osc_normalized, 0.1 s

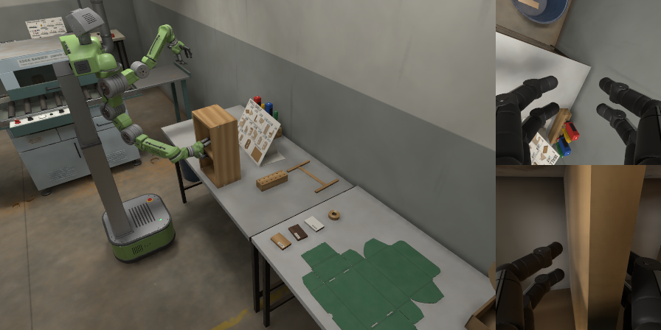R 498 -496 200, 99 2 -16, -16 -1 -99, 35, tips 18 -25 146, 18 26 147, -18 26 147, -18 -26 146. L 677 303 457, 49 8 -87, 78 40 48, 47, tips 18 31 146, 18 -32 146, -18 -32 147, -18 32 147. Base. Camera -127 -1969 1211, 40 71 -59, 86 -51 -4

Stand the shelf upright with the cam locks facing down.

[-0.050, 0.000, -0.001, 0.000, 0.000, 0.000, 0.44, 0.000, 0.000, 0.000, 0.000, 0.000, 0.000, 0.000, 0.000, 0.000, 0.000, 0.000, 0.000, 0.000, 0.000, 0.000, 0.000, 0.000, 0.000, 0.25, 0.000, 0.000, 0.000, 0.000, 0.000, 0.000, 0.000, 0.000, 0.000, 0.000, 0.000, 0.000, 0.000, 0.000, 0.000]
